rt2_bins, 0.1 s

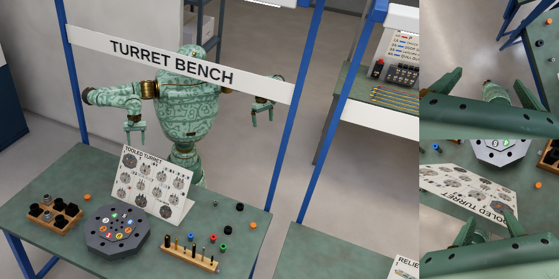R 364 -349 320, 30 -3 -95, -10 -99 0, 58. L 334 372 330, 31 10 -94, 30 -95 -1, 110. Base. Camera 1813 -471 1511, -73 26 -63, 28 96 7

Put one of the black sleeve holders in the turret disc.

0 128 128 128 128 128 128 120 128 128 128 128 128 128 0 136 115 133
